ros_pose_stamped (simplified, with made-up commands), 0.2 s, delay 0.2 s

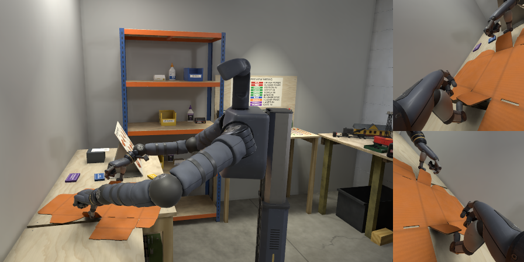R 668 -150 54, 30 33 -90, 57 69 44, 24, tips 16 21 105, 16 77 107, 7 43 74, -10 41 66, -21 39 60. L 660 168 54, 36 -26 -89, -72 53 -45, 24, tips 14 -21 105, 16 -76 108, 6 -43 75, -10 -40 67, -21 -40 59. Base. Camera 146 1227 607, 7 -98 -20, -100 -7 1
right_pose: {position: {x: 0.6676, y: -0.1505, z: 0.0542}, orientation: {x: 0.332, y: 0.915, z: 0.212, w: 0.085}}
right_gripper: {position: 0.0240}
right_thumb: {thumb_x: 0.0159, thumb_y: 0.0211, thumb_z: 0.1049}
right_index: {index_x: 0.0163, index_y: 0.0767, index_z: 0.1075}
right_middle: {middle_x: 0.0066, middle_y: 0.0435, middle_z: 0.0741}
right_ring: {ring_x: -0.0098, ring_y: 0.0408, ring_z: 0.0663}
right_little: {little_x: -0.0209, little_y: 0.0388, little_z: 0.0599}
left_pose: {position: {x: 0.6598, y: 0.1679, z: 0.0536}, orientation: {x: -0.438, y: 0.869, z: -0.204, w: 0.107}}
left_gripper: {position: 0.0238}
left_thumb: {thumb_x: 0.0142, thumb_y: -0.0211, thumb_z: 0.1050}
left_index: {index_x: 0.0160, index_y: -0.0764, index_z: 0.1079}
left_middle: {middle_x: 0.0064, middle_y: -0.0435, middle_z: 0.0745}
left_ring: {ring_x: -0.0098, ring_y: -0.0401, ring_z: 0.0666}
left_little: {little_x: -0.0212, little_y: -0.0395, little_z: 0.0591}
base: {forward: 0.0000, left: 0.0000, turn_left: 0.000}

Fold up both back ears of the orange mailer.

right_pose: {position: {x: 0.6650, y: -0.0933, z: 0.0698}, orientation: {x: 0.329, y: 0.900, z: 0.268, w: 0.099}}
right_gripper: {position: 0.0264}
right_thumb: {thumb_x: 0.0232, thumb_y: 0.0182, thumb_z: 0.1048}
right_middle: {middle_x: 0.0067, middle_y: 0.0435, middle_z: 0.0740}
right_ring: {ring_x: -0.0099, ring_y: 0.0408, ring_z: 0.0663}
right_little: {little_x: -0.0212, little_y: 0.0388, little_z: 0.0597}
left_pose: {position: {x: 0.6618, y: 0.1109, z: 0.0702}, orientation: {x: -0.432, y: 0.855, z: -0.257, w: 0.128}}
left_gripper: {position: 0.0266}
left_thumb: {thumb_x: 0.0239, thumb_y: -0.0169, thumb_z: 0.1056}
left_index: {index_x: 0.0160, index_y: -0.0764, index_z: 0.1078}
left_middle: {middle_x: 0.0064, middle_y: -0.0435, middle_z: 0.0746}
left_ring: {ring_x: -0.0099, ring_y: -0.0402, ring_z: 0.0667}
left_little: {little_x: -0.0210, little_y: -0.0396, little_z: 0.0591}
